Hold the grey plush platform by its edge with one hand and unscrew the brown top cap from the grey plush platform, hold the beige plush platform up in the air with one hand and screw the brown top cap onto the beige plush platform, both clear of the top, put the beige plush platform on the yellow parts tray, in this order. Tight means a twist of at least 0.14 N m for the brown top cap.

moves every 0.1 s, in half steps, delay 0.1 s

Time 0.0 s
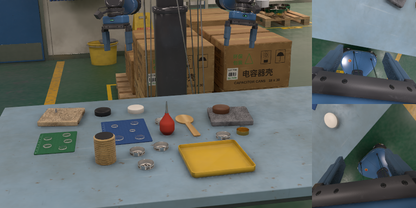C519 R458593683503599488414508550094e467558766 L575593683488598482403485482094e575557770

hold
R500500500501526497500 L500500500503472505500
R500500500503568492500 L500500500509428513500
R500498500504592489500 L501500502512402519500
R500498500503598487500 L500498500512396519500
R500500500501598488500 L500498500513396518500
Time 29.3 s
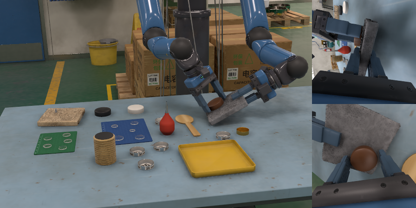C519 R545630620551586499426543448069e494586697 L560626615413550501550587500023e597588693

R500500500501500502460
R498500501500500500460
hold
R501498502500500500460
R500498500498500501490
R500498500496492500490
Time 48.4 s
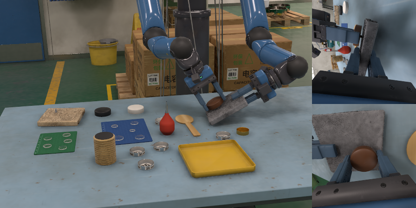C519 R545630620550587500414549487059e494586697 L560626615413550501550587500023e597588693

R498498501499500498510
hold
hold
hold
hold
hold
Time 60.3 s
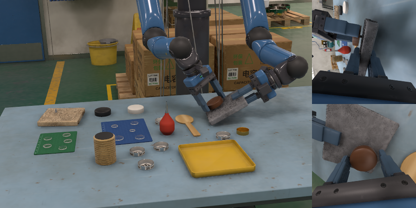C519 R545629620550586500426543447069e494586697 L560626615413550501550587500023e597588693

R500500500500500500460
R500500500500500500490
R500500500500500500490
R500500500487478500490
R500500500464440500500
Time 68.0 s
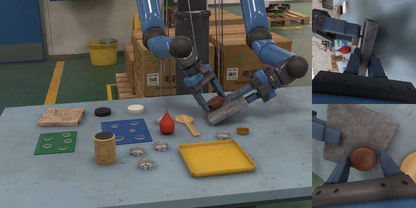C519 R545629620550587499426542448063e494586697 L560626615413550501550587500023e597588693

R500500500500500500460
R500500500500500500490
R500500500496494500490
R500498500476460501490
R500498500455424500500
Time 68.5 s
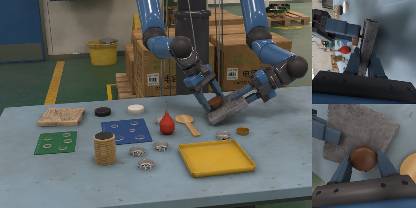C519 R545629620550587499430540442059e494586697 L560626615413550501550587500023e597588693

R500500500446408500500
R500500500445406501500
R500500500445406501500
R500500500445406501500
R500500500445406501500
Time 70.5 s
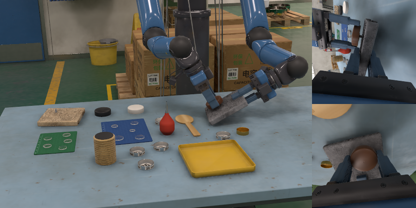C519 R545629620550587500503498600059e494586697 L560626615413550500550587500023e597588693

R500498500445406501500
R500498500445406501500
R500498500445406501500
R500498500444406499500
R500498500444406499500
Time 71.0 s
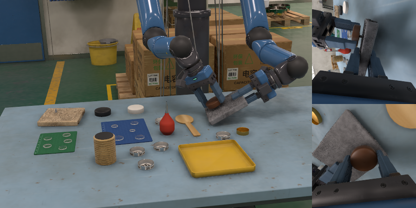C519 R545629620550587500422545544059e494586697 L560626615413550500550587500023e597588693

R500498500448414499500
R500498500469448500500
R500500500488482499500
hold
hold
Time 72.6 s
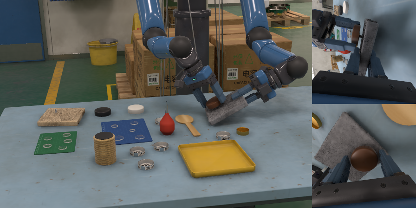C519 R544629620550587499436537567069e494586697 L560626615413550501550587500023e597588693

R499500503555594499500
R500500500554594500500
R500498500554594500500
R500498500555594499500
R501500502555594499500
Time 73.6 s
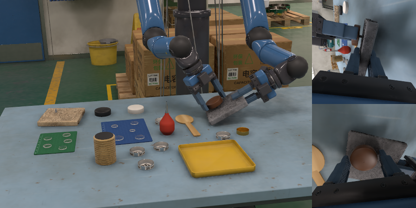C519 R545628620550586499579454540069e494586697 L560626615413550501550587500023e597588693

R501498502555592499500
R501498502555594499500
R500500500554594500500
R500500500554594500500
R500498500553594498500
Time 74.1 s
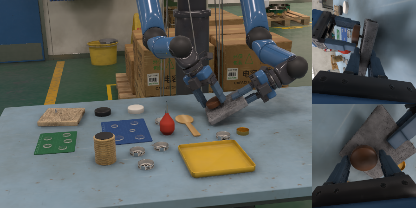C519 R544629620550587500564463433069e494586697 L560626615413550501550587500023e597588693

R500498500555594497500
R501500502555594499500
R501500502554594500500
R500500500554594500500
R498498501555594499500
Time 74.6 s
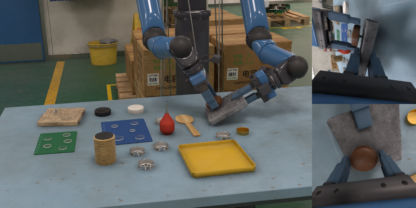C519 R545629620550587499481510402069e494586697 L560626615413550501550587500023e597588693

R498498501555594499500
R500500500549586500500
R500500500530554501500
R501498502511518499500
R501498502502502499500
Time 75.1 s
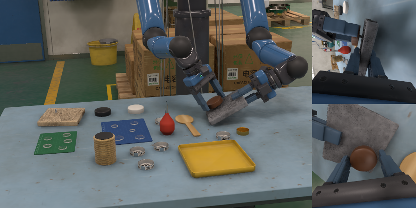C519 R544629620550587499426542447069e494586697 L560626615413550501550587500023e597588693

R500500500500500500460
R500500500500500500460
R500498500500500500460
hold
R499500503498500501460
R498500501498500501490
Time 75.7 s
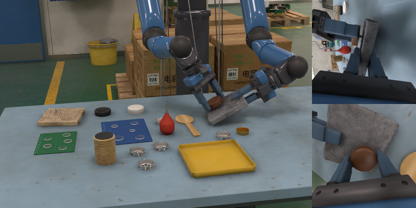C519 R545628620550586500426543448059e494586697 L560626615413550501550587500023e597588693

R498500501496492500490
R500500500478460500490
R500500500458426501500
R498500501447410502500
R498500501445408501500
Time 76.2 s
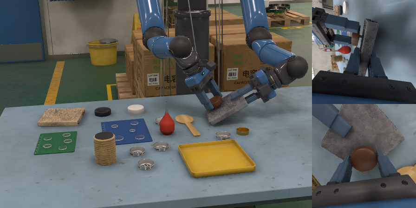C519 R545628620550586500454527416059e494586697 L560626615413550501550587500023e597588693

R498500501445408501500
R498500501445406501500
R499500498445406501500
R499500498446408500500
R499500498445408501500
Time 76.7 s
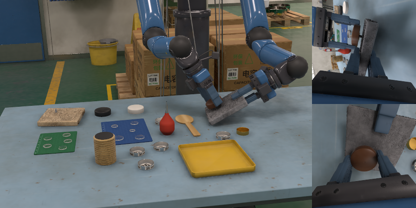C519 R545628621550586500540477411059e494586697 L560626615413550501550587500023e597588693

R499500498445408501500
R499500498445408501500
R499500498444408499500
R499500498444408499500
R499500498446408500500
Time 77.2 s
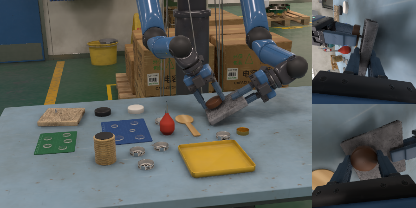C519 R544628621550587500585451484059e494586697 L560626615413550501550587500023e597588693

R501498497446408500500
R501498497445408501500
R500498500444408499500
R500498500445406498500
R500498500446406500500
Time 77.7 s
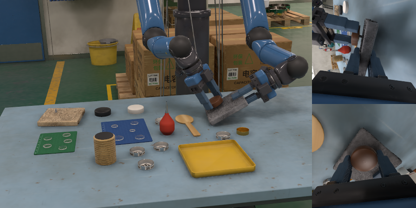C519 R544628620550587500549472583059e494586697 L560626615413550500550587500023e597588693

R500498500446408500500
R500498500445408501500
R500498500445406501500
R501498502446406500500
R501498502446408500500
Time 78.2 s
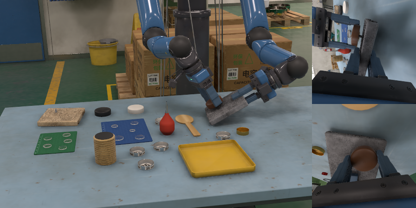C519 R544628620550587500471517594059e494586697 L560626615413550500550587500023e597588693

R500498500445408501500
R498498501449414501500
R496494502469446500500
R494490501
R494488501
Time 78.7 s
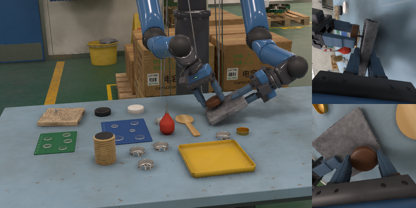C519 R544627620550587499418547533059e493586697 L560626615413550501550587500023e597588693

R494488501500500500500
hold
hold
hold
R500498500520532499500 L500498500500500500532
R500498500540566500500 L500500500499500498500
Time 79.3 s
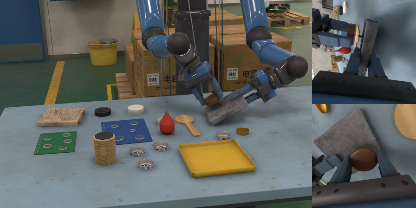C519 R543626620550587499418548533059e493586697 L560626615413550501550587500023e597588693

R498498501545578500500 L504504500499500494500
R498498501545578500500 L507512501500500487500
R500500500545578500500 L512516501500500482500
R500500500545578500500 L516518501500500482500
R501498502545576500500 L522518500500500487500
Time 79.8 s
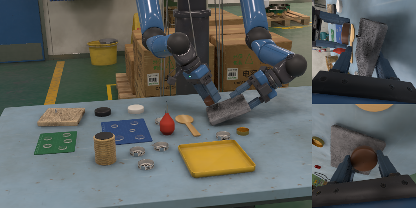C519 R543626620550587500465521591059e493586697 L562628615418557501557582500055e596588693

R501498502542572499500 L527516500499500489500
R500498500526544498500 L528512502500500491500
R498498501509516500500 L528508502500500491500
R483484502504506503500 L525500501499500494500
R464474505504508504500 L522488500
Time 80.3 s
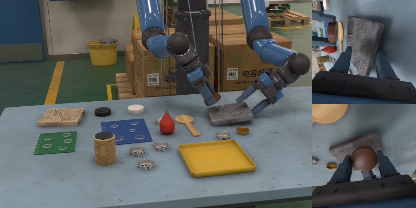C519 R543626620550586500513492599059e493586697 L568632615424565501565576500055e597588693

R434480511509516504500 L516480501499500498500
R405492516514524506500 L512474501
R393498518516528510500 L513464500500500500500
R389500520516530510500 L512454501500500504500
R389500520514530511500 L476454510501502515500
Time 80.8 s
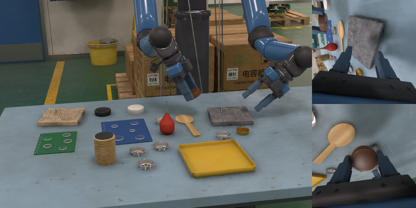C519 R523622623545589500532484593059e486589700 L574626615426567500567574499055e599588693

R391502519513530512500 L433462518501502524500
R390500517507532510500 L406476523502502526500
R388500518504534507500 L394486522502502526500
R387502516500536509500 L391492523502502526500
R389502515498536510500 L392494525502502526500
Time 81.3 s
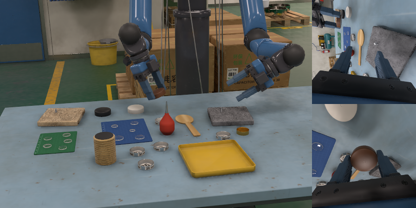C519 R495622628538593496558480579059e477592707 L559618619415553502553585499055e594590697

R391500515501534511500 L394494524500502527500
R389500515501534511500 L394492522500502527500
R387500516501534511500 L394492522502502526500
R388502518504534512500 L393494523502502526500
R388502518505534511500 L393494523499500525500
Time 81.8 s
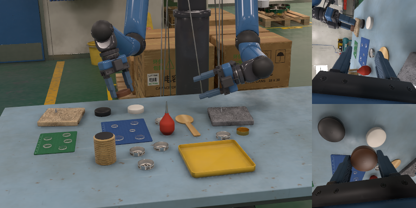C519 R464622632526595485582486555059e470594713 L529616625405531505531595499055e587593702

R388500518507532510500 L394492522499500525500
R388500518507532510500 L397492523501502524500
R389500520509532509500 L405492521501502524500
R389500520511532508500 L427496514500500518500
R390500522514532506500 L451498509499498512500
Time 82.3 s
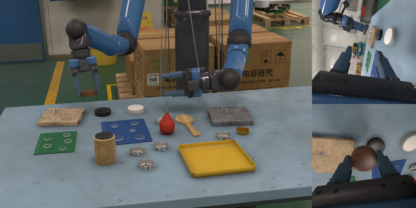C519 R430622638512598485597492523059e462592711 L497614632400505507505600500055e578592702

R393502523517530503500 L476498505
R394508522518530500500 L495500503501500502500
R398516520516530501500
R400524519513532503500
R402534518506532508500 L500500500
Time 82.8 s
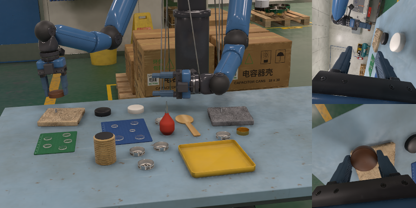C519 R400625644508600498599492492059e447583704 L491613633400500506500600500055e576592701

R405540516503530510500
R426542513500528509500
R453542508500522509500
R479536502499512507500
R495528498499504503500
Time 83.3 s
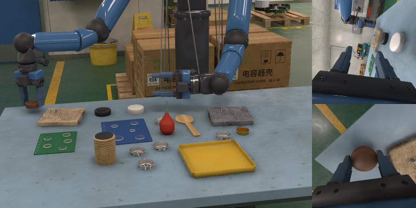C519 R378636648501600501594499465059e436576702 L490614633400500506500600500055e576592701

R502516499
hold
hold
hold
R503500501500500500515
hold
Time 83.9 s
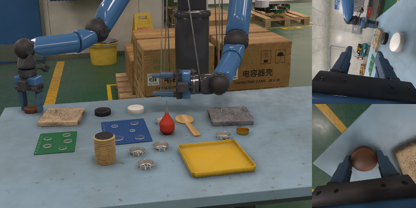C519 R377640648500600500593500464059e436576702 L490614633400500506500600500055e576592701

R500498500
hold
hold
hold
R500488500
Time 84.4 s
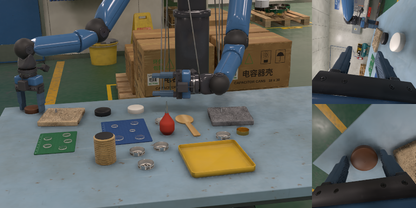C519 R377640648500600500593500463074e436576702 L491614633400500506500600500055e576592701

R500466500
R506456495496506504460
R514460488487514511460
R531468478480520514460
R551474468479522515500
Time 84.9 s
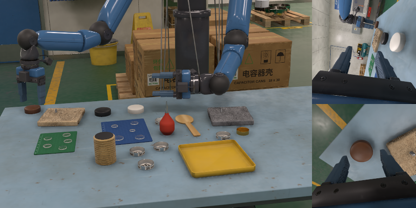C519 R379631646494600494590503457073e439579704 L490614633400500506500600500055e576592701

R559480461479522515466
R561486461478522513500
R559490461478522513500
R556490465477520512500
R547490469479516508500
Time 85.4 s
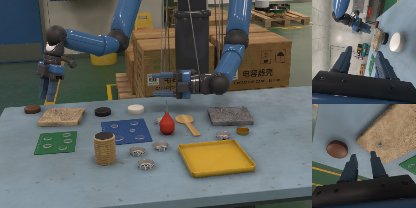C519 R394627637479595478580504440032e455589710 L491614633400500506500600500055e576592701

R534492478486512507500
R521496487491506504500
hold
hold
hold
